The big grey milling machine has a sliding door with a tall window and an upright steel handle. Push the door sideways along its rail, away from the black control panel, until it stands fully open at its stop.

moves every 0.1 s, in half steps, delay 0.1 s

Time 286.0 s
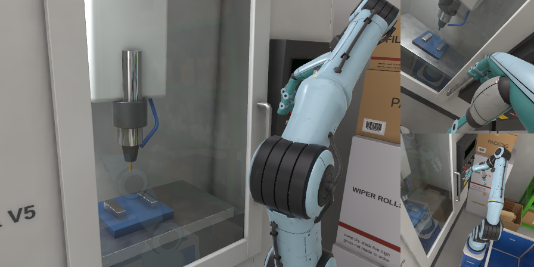C514 R571542464500600500436500577114t518487647i525624648m505625649r485625645l467623622e539550375

hold
R499506504500506500500t500501500r500497500l500498501
R497514510501516503500t500508502i500496501m500498500r500494500l500496502
R494526517503528503500t500501500i500498500r500499500l500499500
R495536523506538506500t500502500i500496500m500495500r500498500l500499501
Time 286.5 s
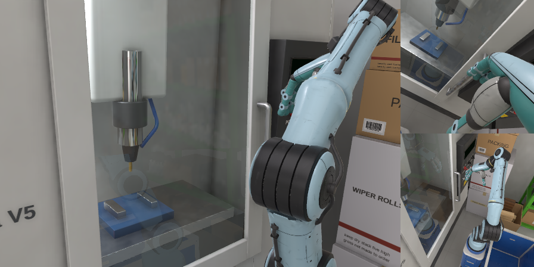C514 R570544465500600500440499580113t518492648i525621649m505624649r485621645l467620624e539550374

R493546527506546508500t500503500i500495500m500495500r500496500
R494552532507550511500t500505500m500495500
R493558534506552513500t500506500i500495500m500495500r500495500l500497502
R493562535508552515500m500495500r500496500l500498501
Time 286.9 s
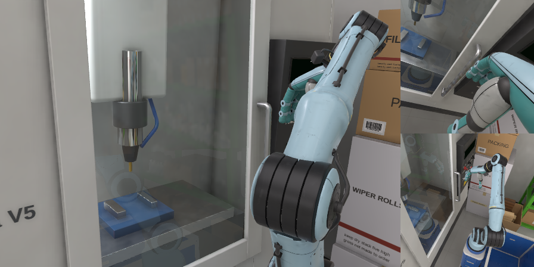C514 R569551469495600503461495592103t518495648i525616649m505618649r485617645l467619624e538554366

R494566538508550515500t500505500i500496500m500495500r500495500l500497501
R494570538507550517500t500505500m500499500r500495500l500496502
R494570538507550519500t500516501i500492501m500496500r500495500l500495502
R492572537506548521500t500502500i500498500m500498500r500499500
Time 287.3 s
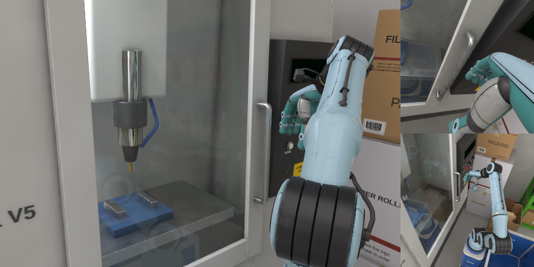C514 R568561475488599508489491599092t518502648i525611649m505613649r485611645l467612628e543559355

R490572537506548521500t500501500i500497500m500495500r500497500l500497501
R488572536505548523500t500498499i500497499m500495500r500496500l500497501
R485570533507546525500t500503500i500496500m500495500r500495500l500495501
R482568530506546527500i500495500m500495500r500495500l500496501
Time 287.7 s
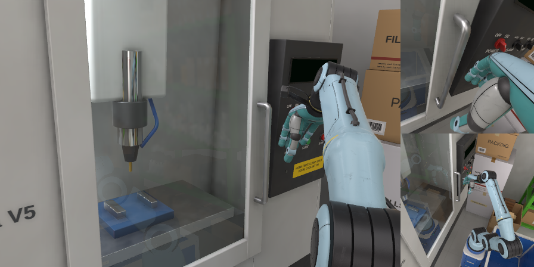C514 R566573481479597514516489598082t518507648i525605649m505607649r485607645l467608629e553562345

R478566529505544529500t500505500i500495500m500495500r500495500l500495501
R474562527505542531500i500495500m500495500r500495500
R472558527504540533500t500504500i500495500m500495500r500495500l500495500
R471552526504538533500t500504500i500496500m500495500r500496500
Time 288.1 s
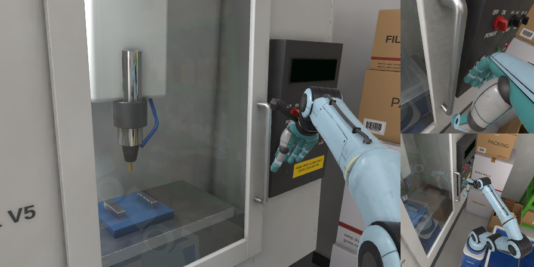C514 R562583487468592523541492591071t518512648i525599649m505601649r485600645l467602630e568565340

R473542525505534531500t500504500i500495500m500495500r500495500l500496500
R474534523504530527500t500504500m500495500r500496500l500497500
R479524520504524520500t500504500i500495500m500495500r500495500l500495500
R482514517502518513500t500504500i500495500m500495500r500495500l500496500
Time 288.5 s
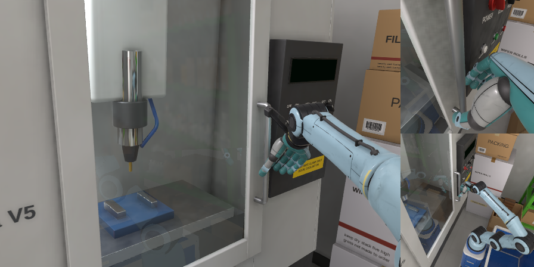C514 R557589491458585532558498581060t518516648i525594649m505595649r485595645l467597630e581566340

R488506511t500504500i500495500m500495500r500495500l500496500
R494504506501506503500t500504500i500495500m500495500r500495500l500495500
Rt500504500i500495500m500495500r500495500
Rt500504500i500495500m500495500r500495500l500495500
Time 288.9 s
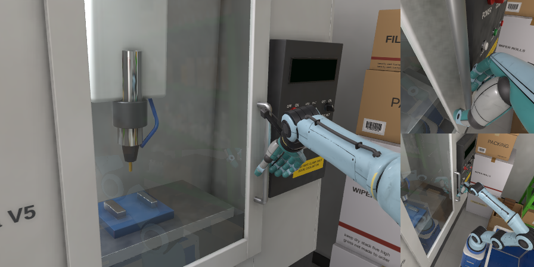C514 R555591493457583535563500578049t518521648i525587649m505588649r485588645l467591630e589565343

R500500500t500504500i500495500m500495500r500495500l500495500
Rt500504500i500495500m500495500r500495500l500495500
Rt500504500i500495500m500495500r500495500l500495500
Rt500505500i500495500m500495500r500495500l500495500
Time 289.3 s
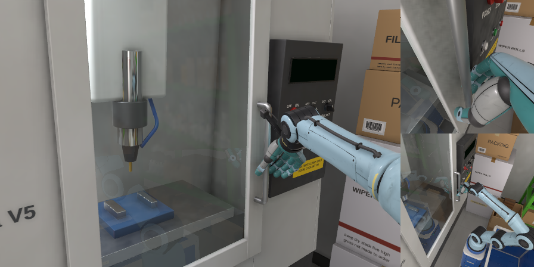C514 R555591493457583536563500577037t518526648i525581649m505582649r485582645l467584630e589565343

Rt500505500i500495500m500495500r500495500l501495500
Rt500505500i500495500m500495500r500495500l501494500
Rt500505500i500495500m500495500r500495500l500495500
Rt500505500i500495500m500495500r500495500l500495500
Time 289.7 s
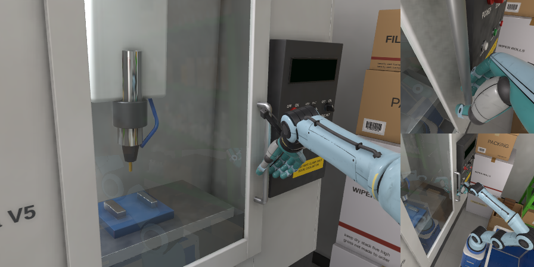C514 R555591493457583536563500577025t518532648i525574649m505575649r485575645l467577630e589565343

Rt500505500i500495500m500495500r500495500l500495500
Rt500505500i500494500m500500499r500495500l500495500
Rt499505500i500494500m500500499r500495500l500495500
R495500496t499505500i500494500r500495500l500494500
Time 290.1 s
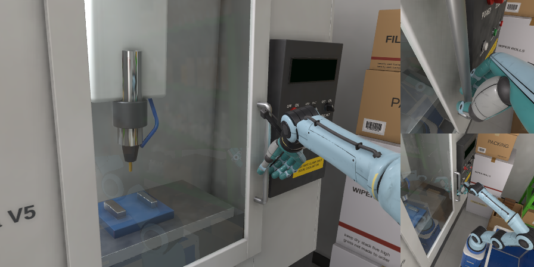C514 R555591493457583536563500577015t518538648i525568650m505573649r485569645l467571630e589565343

R489500490t500505500i500499500r500495500l500494500
R476500477499498502500t500505500r500495500l500495500
R460500466t500505500m500499500
R450502459t500505500i500496498m500497499
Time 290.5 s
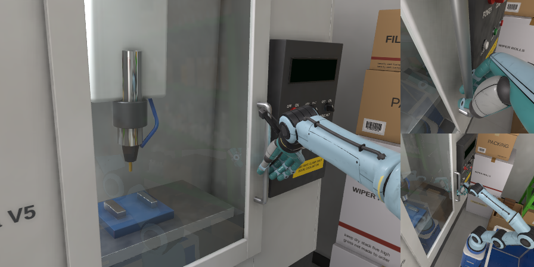C514 R554590492457583536563500578014t518544648i525572651m505579651r485562645l467564630e593565343

R441502454500496500500t500505500m500495498
R438504451t501509497i499483496m501490497r500504500l500505500
R438502451t502522490i498478493m501488496
R440500451497496501500t504533482i498473489m501485494
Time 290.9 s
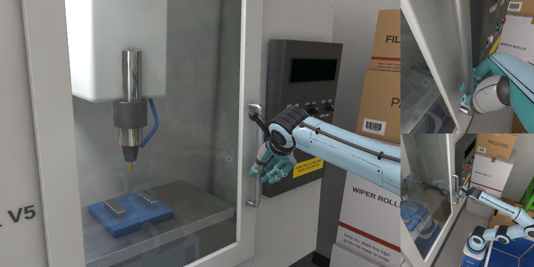C514 R545591485457583535562499578007t518551647i526572651m505581650r485564645l467566630e615567351

R443500450t504534481i498473488
R441498449499496502500t504532482i498475490m500486495r500501500
R439498447m500485495
R436498444500496500500i494478491
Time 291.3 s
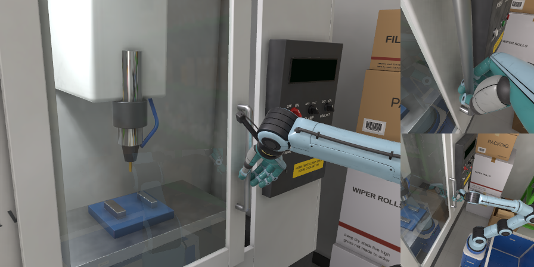C514 R536591477456583534561500579002t520554646i531566649m505580650r485566645l467568630e634567371

R431496440500496500500i491480492
R427498434500496500500
R419498426501496503500t503529484i499475490
R411498419501496504500
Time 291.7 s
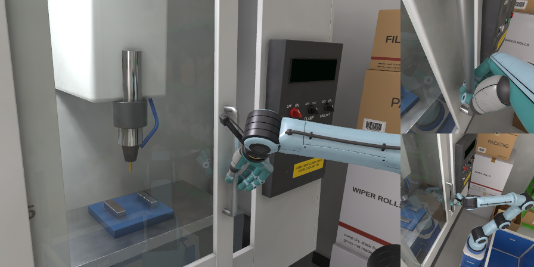C514 R525591469456584533560499580002t520555645i525569650m504580649r485566645l467568630e640563397

R402498412501494503500
R397498408499494502500
R393498407499494502500t501529484
R393498407499494502500
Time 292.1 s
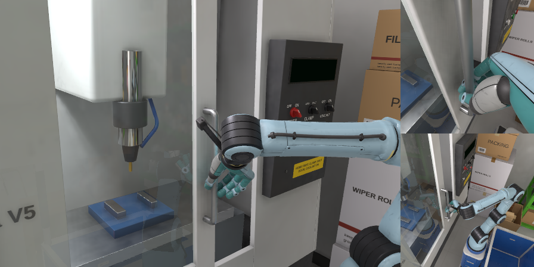C514 R511591456455583532558500581001t521555645i528568650m504580649r485566645l467568630e632556419

R393498407
R395496407500494500500
R399496411t500529485m501485495r500499500
R406498415500494500500
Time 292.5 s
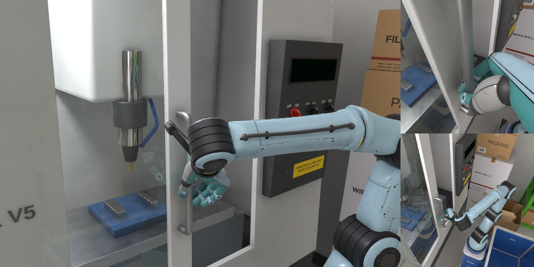C514 R494591443454583531556500583001t521554645i528567650m504580649r485566645l467568630e614549426

R416498422
R427498432501496503500t499529484r500501500
R441498443501496503500
R455498456
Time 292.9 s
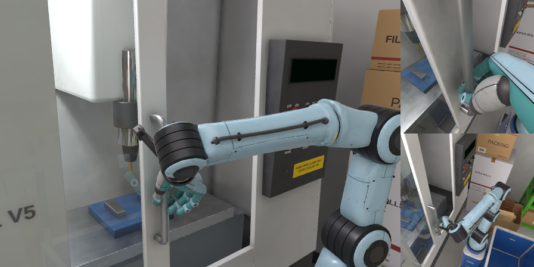C514 R481591432454583530555500584001t521554646i528567650m504579649r485565644l467568630e598544424

R469496467
R480496477
hold
hold
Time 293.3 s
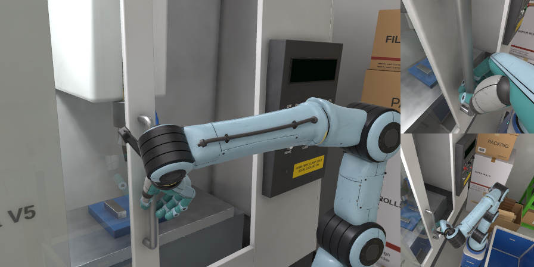C514 R476591428453583530554500584001t521554646i528567650m504580649r485566645l467568630e591543423

Rt502530483m501487496
hold
hold
R500498494t501517492i497487495m501492498
